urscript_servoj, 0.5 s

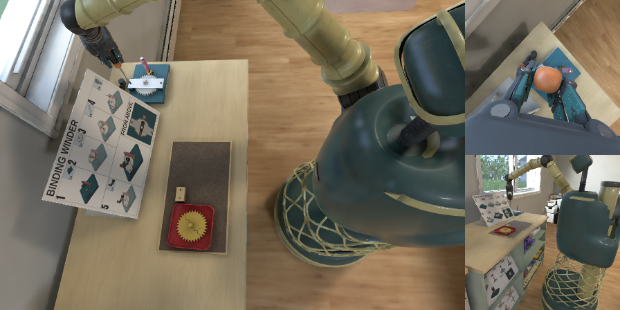R joints 143 4 -7 78 -16 -55 63, 889 -385 953, 15 -27 -95, -88 -47 0, 31. Torso joints 405. Base. Camera 395 270 1668, 8 -37 -93, -100 -2 -8
servoj([2.4942, 0.0630, -0.1196, 1.3627, -0.2845, -0.9632, 1.0938])
rq_move(185)
set_torso([0.405])
set_base([0.000, 0.000, 0.0000])

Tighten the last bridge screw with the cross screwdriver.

servoj([2.4248, -0.0072, -0.2077, 1.2730, -0.1774, -1.0893, 1.3654])
rq_move(203)
set_base([0.000, 0.000, 0.0004])
